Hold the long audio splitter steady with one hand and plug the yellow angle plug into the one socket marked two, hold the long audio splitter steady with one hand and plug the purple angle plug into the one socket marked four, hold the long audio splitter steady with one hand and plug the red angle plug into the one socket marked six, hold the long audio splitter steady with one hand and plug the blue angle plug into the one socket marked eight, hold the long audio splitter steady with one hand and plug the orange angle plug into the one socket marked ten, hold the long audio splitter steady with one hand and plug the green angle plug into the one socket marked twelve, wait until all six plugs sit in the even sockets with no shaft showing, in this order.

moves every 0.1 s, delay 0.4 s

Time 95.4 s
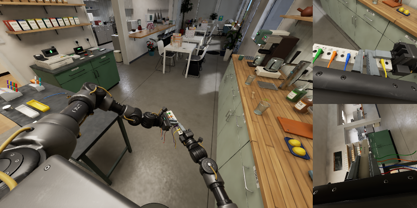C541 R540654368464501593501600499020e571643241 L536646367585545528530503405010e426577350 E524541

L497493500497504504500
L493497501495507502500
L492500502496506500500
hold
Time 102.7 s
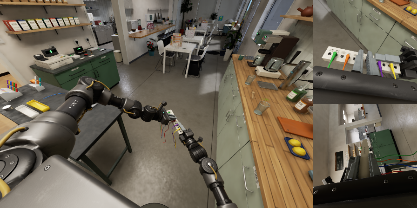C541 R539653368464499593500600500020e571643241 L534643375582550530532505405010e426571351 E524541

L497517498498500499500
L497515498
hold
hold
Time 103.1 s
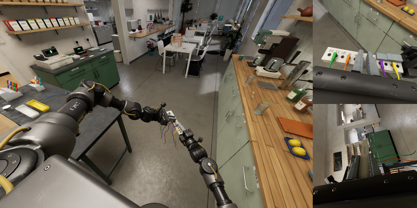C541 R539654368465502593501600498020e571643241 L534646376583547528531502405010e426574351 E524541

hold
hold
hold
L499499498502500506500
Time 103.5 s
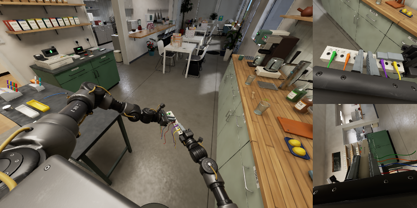C541 R540654368465503593502600497020e571643241 L534647376585545527531500405010e426577350 E524541

L501488498502500508500
L501487497496499507500
R501501498501499501500 L502490496488498505500
R500502497500497500500 L502487494480495504500e504476504
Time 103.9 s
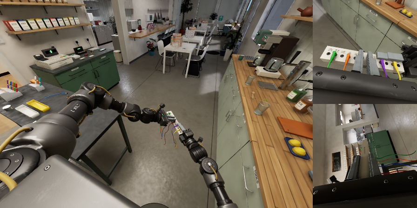C541 R539654368464503593502600497020e571643241 L534647376585545527531500405010e425577350 E524541

R500499496500494500500 L501484492475493504528e506474504
R501497494499492500500 L502485491473494503500e506478503
R502496492500490500500 L504490494473498503500
R501494492500489500500 L504493497474501501500
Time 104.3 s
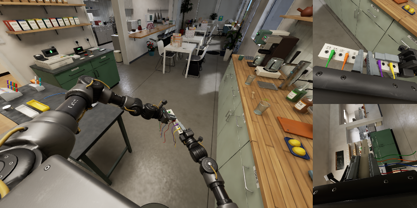C541 R539652368463498593500600501020e572643241 L534641374580556523534490406010e427567352 E524541

R501494493500488501500 L503495499474503500500
R501492493500487501500 L502495499475503498500
R501492491501487500500 L501494499475503497500
R502492490501487500500 L500493498476502495500
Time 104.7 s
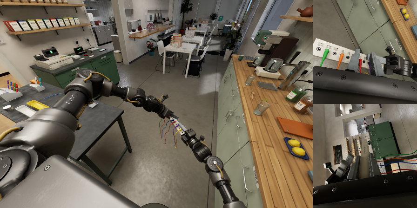C541 R540651366451499587500600501020e579641243 L535638372577564504539458418038e429562353 E524541

R501492490501486500500 L499492497476502494500
R501492490500486500500 L497491498476502493500
R502492490500486500500 L496491499476502492500
R502491490500486501500 L495491498477501490500
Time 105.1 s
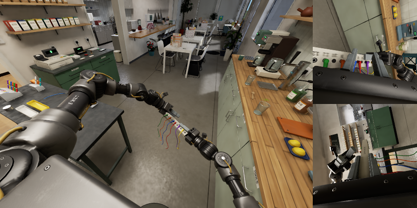C541 R540648362436499577500600501020e589637246 L536635371579558479534430437038e432565353 E524541

R502492491500486501500 L495491498478502489500
R502492491500487500500 L493490498478503488500
R502492491501488500500 L492491498478503487500
R502493491501488500500 L491496498480503487500
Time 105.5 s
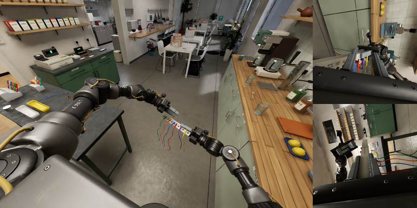C541 R541645359423499564500600501020e595632251 L535632371583541462525412460038e433572352 E524541

R502494492500489501500 L492503497484502488500
R502494494500491500500 L495517494490498493500
R501495495500493500500 L498529491496495497500
R500496496500496500500 L500529492
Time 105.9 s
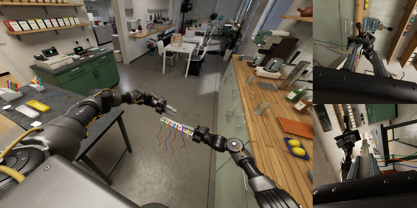C541 R541643355413499549499600501020e601624258 L532629371586514451509401488038e435584349 E524541

L500522496
L501512499
R501499500500500501500 L501505499
hold
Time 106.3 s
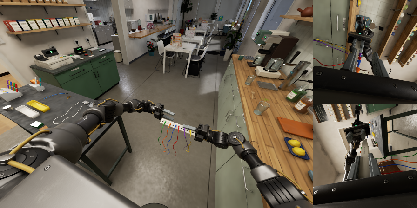C541 R542641353408499539500600501020e604617265 L530637368588500452500400500038e437596344 E524541

hold
hold
hold
L499499494
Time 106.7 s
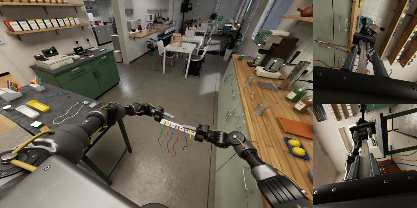C541 R542641352408499538499600500020e604616265 L530641368588500452500400500038e439600343 E524541

L498499487
L497499484
L496499484
L497499485
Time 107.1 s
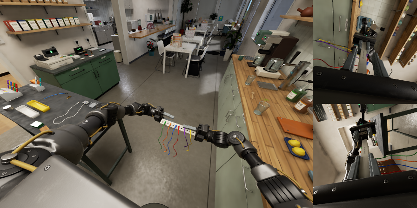C541 R542641352408499538499600500020e604616266 L530641368588500452500400500038e439600343 E524541

L497500488
L499500492
hold
hold
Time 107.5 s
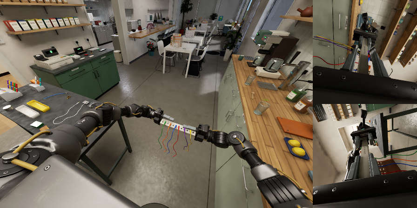C541 R542641352408499538499600500020e604616266 L529641362588500452500400500038e433600342 E524541

L500499500500500500462
hold
hold
hold
hold
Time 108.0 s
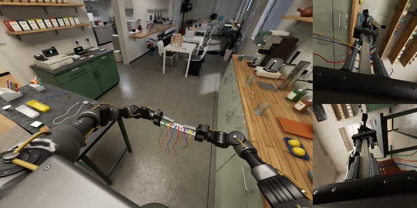C541 R542641352408499538499600500020e604616266 L528641359588500452500400500038e430600342 E524541

hold
hold
hold
L500501500
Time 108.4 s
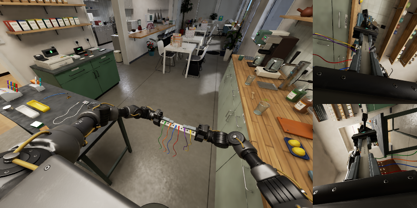C541 R542641352408499538499600500020e604616266 L528641359588500452500400500020e430600342 E524541

hold
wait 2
R500499500500500500518
hold
hold
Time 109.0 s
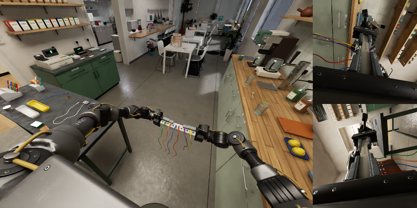C541 R542641352408499538499600500020e604616266 L528641359588499452499400500020e430600342 E524541

R500500499
L500498500500500499500
hold
hold
hold
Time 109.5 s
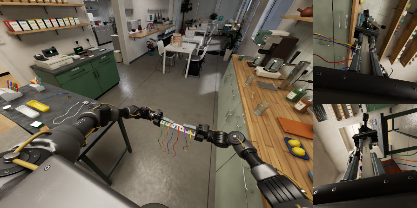C541 R542640353408499538499600500038e604616266 L528641359588501453501400500020e430600342 E524541

hold
hold
R500501500 L500498499
hold
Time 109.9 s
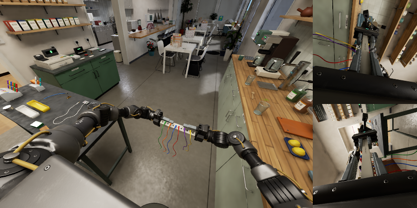C541 R542640352408499538499600500038e604616265 L528641359588500453500400500020e430600342 E524541

L500498499
hold
hold
R507499510
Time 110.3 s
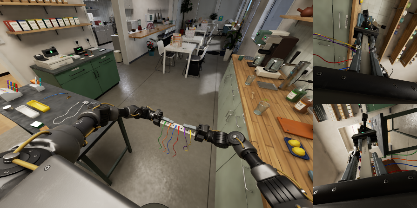C541 R542641352408499538499600500038e604616266 L528641359588500453500400500020e430600342 E524541

R513495520500499499500
R516477520500497499500 L503501500499498500500
R513461513500496498472 L505502500499496500500
R508466505501499492500 L507503498500494499500
R503481500502502484500 L508502497500493499500
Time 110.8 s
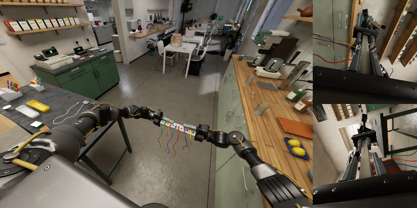C541 R544641355408499538499600500038e603611271 L528641359588500453500400500020e429600342 E524541

R500497498503504478500e515510482 L509503496500492499500
R499503499505506475500 L510503499500492499500
R499507499506506475500 L509505499500491500500
R500507498507506475500 L510504499500491499500
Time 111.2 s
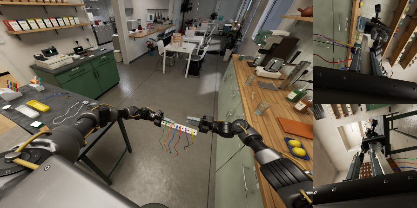C541 R548629360407506536507600501011e609605272 L531642359591500458500400500020e428603340 E524541

R501507496508505475500 L510506497499490499500
R502507495508505474500 L511505497499490499500
R503506495509505475500 L511505498500490500500
R504506495510505476500 L511505499500490499500
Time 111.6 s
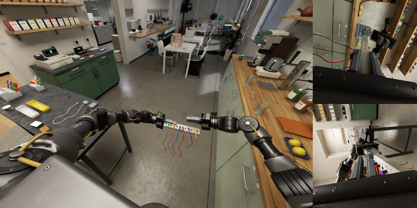C541 R548630359417534544540591506009e614607267 L535643358595501470500400499020e425606337 E524541

R504506494511505476500 L511506498500490499500
R504504493512505476500 L511505498500491499500
R505503492512505476500 L510504498500491499500
R506504492513506477500 L509504498499491499500
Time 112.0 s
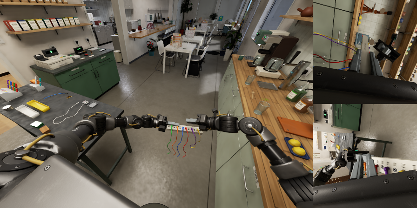C541 R549633358436554555570570512009e617606264 L539646358599500483500400499020e424611333 E524541

R505508494514507478500 L508504498499492500500e503508494
R504512495515507478500 L507503498500493500500e503506495
R504513496513506481500 L506503499500494499500e503507495
R504513495511506484500 L506503498500495499500
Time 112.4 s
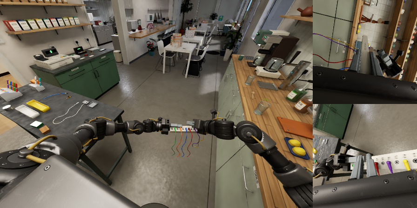C541 R551634355457561566588545515009e619607262 L543648357600500495500400499020e424615331 E524541

R502510496509505488500
R501507497507505492500e496507495
R500503498504503496500
R500501499
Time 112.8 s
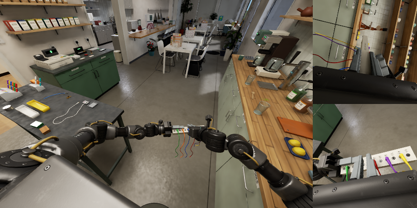C541 R553639353484555582599511512009e617615256 L546650357600500506500400500020e426619328 E524541

hold
hold
hold
hold
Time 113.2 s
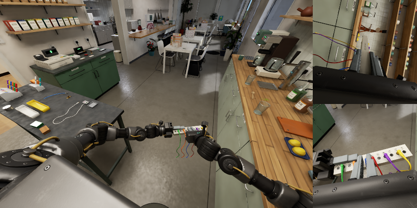C541 R553642352494550586600500507009e616617255 L547650357600500508500400500020e426619327 E524541

hold
hold
hold
R500504499500501500500
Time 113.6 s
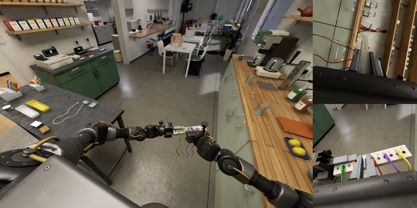C541 R553642352494550586600500507009e616617255 L547650357600500508500400500020e426619327 E524541

R500509499
R500510499
R500507500
R500504500
R500502500
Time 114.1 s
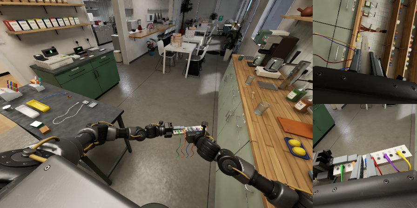C541 R553642352494550586600500507009e616617255 L547650357600500508500400500020e426619327 E524541

hold
hold
R500500499500500501491
hold
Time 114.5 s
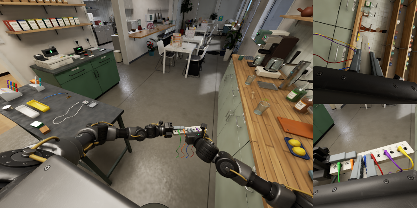C541 R553645352494550586600500506009e615618254 L547650357600500508500400500020e426619327 E524541

hold
hold
hold
hold
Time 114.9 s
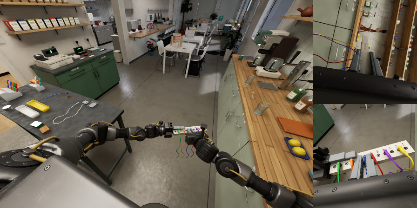C541 R553646352494550586600501506009e615618254 L547650357600500508500400500020e426619327 E524541

R500499500
R500495500500500499500
R500492501500500498500
R499490501
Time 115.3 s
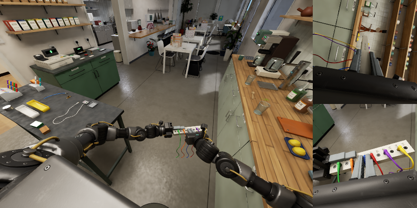C541 R553646352494550586600501506006e616618254 L547650357600500508500400500020e426619327 E524541

R499490500
R499489500501500501500
R500490499502500502500
R500495499
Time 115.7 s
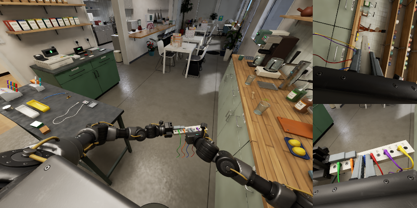C541 R553644352495551586600499506006e615617255 L547649357600498508498400500020e426619327 E524541

hold
hold
hold
R500500499500499500500
